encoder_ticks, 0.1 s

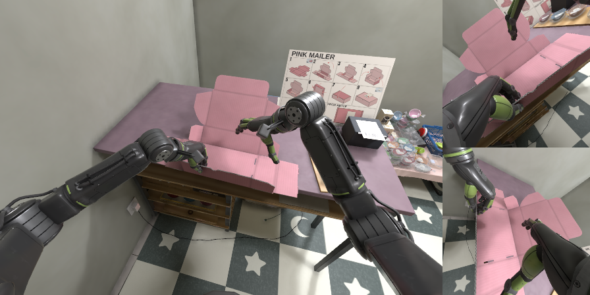R joints 46 17 -29 97 42 -91 0, 519 -83 931, 0 0 -100, 78 63 -1, 96, tips 15 -36 106, 21 130 107, 4 131 108, -13 131 104, -31 125 83. L joints 45 37 -54 105 44 -66 34, 493 95 853, -2 -15 -99, -92 38 -4, 0, tips 17 -40 124, 24 -53 125, 5 -51 125, -12 -49 122, -27 -50 109. Torso joints 394. Base. Head 3 46. Camera 77 4 1368, 71 3 -71, 5 -100 0
2568,2242,1713,3157,2527,1009,2054,96,15,-36,106,21,130,107,4,131,108,-13,131,104,-31,125,83,2565,2467,1437,3240,2553,1299,2439,0,17,-40,124,24,-53,125,5,-51,125,-12,-49,122,-27,-50,109,394,0,0,2048,2081,2570

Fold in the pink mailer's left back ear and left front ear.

2568,2242,1713,3156,2527,1009,2053,96,15,-36,106,21,130,107,4,131,108,-13,131,104,-31,125,83,2561,2479,1441,3245,2563,1304,2430,0,19,-65,112,20,-37,117,5,-46,121,-11,-44,119,-28,-51,109,394,0,0,2048,2081,2570
